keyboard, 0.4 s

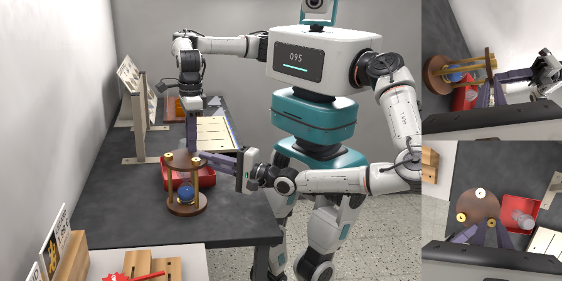R -58 462 963, 0 100 0, -23 0 97, 24. L -19 485 925, -86 -1 50, 1 -100 0, 10. Base. Camera 645, 0 42 91, 100 0 0

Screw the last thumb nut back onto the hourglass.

R> e8 x24 L> x9
